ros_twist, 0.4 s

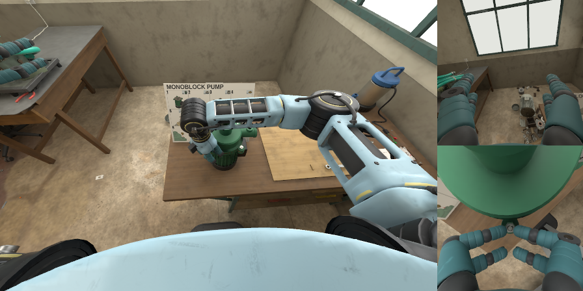R 396 16 192, 9 -9 -99, -75 -66 -1, 8, tips 19 -12 109, 19 12 109, -19 12 109, -19 -12 109. L 477 426 527, 100 4 -7, 3 -99 -14, 112, tips 19 66 131, 19 -66 131, -19 -66 131, -19 66 131. Base. Camera 122 -3 674, 53 -4 -84, -8 -100 0

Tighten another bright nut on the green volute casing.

right_twist: {linear: {x: -0.008, y: -0.016, z: 0.001}, angular: {x: -0.07, y: 0.08, z: 0.89}}
right_gripper: {position: 0.000}
right_thumb: {thumb_x: 0.000, thumb_y: 0.010, thumb_z: 0.000}
right_index: {index_x: 0.000, index_y: -0.013, index_z: 0.001}
right_middle: {middle_x: 0.000, middle_y: -0.012, middle_z: 0.002}
right_ring: {ring_x: 0.000, ring_y: 0.011, ring_z: 0.000}
left_twist: {linear: {x: 0.000, y: 0.000, z: 0.000}, angular: {x: 0.00, y: 0.00, z: 0.00}}
left_gripper: {position: 0.112}
left_thumb: {thumb_x: 0.000, thumb_y: 0.000, thumb_z: 0.000}
left_index: {index_x: 0.000, index_y: 0.000, index_z: 0.000}
left_middle: {middle_x: 0.000, middle_y: 0.000, middle_z: 0.000}
left_ring: {ring_x: 0.000, ring_y: 0.000, ring_z: 0.000}
cmd_vel: {linear: {x: 0.000, y: 0.000}, angular: {z: 0.000}}
